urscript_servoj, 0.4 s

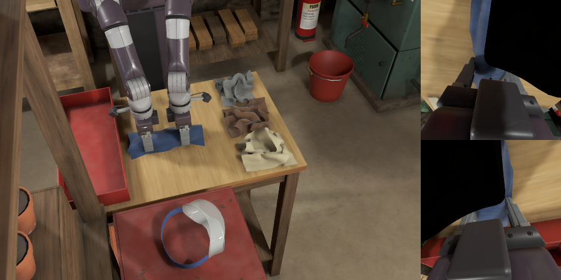R joints -12 78 15 47 0 40 -75, 563 -79 817, 0 0 -100, 100 -4 0, 65. L joints -16 93 -13 58 0 41 -76, 570 41 818, 0 0 -100, -100 4 0, 65. Torso joints 813. Base. Camera 1568 -89 1874, -66 15 -74, 25 97 -3
servoj([-0.2171, 1.3606, 0.2581, 0.8243, -0.0009, 0.6959, -1.3086]) # right
rq_move(78) # right
servoj([-0.2823, 1.6244, -0.2288, 1.0159, 0.0001, 0.7224, -1.3296]) # left
rq_move(80) # left
set_torso([0.813])
set_base([0.000, 0.000, 0.0000])

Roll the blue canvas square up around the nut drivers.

servoj([-0.2074, 1.4862, 0.1602, 0.6832, 0.0059, 0.8010, -1.3472]) # right
rq_move(83) # right
servoj([-0.2724, 1.7149, -0.2574, 0.8398, -0.0024, 0.8233, -1.3143]) # left
rq_move(88) # left
set_base([0.000, 0.000, 0.0001])
